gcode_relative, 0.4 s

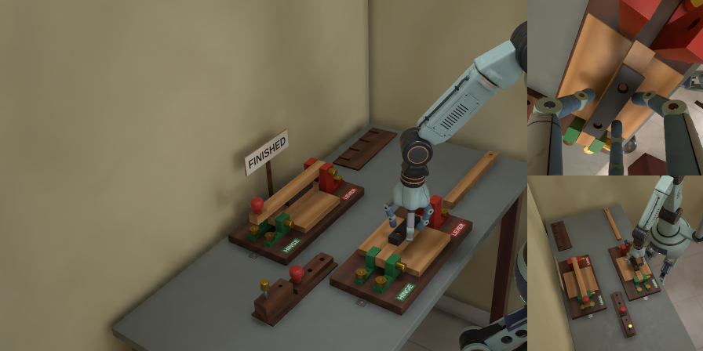R 336 -14 97, 5 -3 -100, -82 57 -6, 56, tips 0 -41 146, 28 19 146, -28 19 146. Base. Camera 517 1391 1150, 11 -85 -52, -99 -7 -9

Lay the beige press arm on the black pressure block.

G91 G1 X-1.0 Y-0.5 Z18.2 A0.0 B0.0 C0.0 S58.8
M100 (index) 1.4 -0.4 0.5
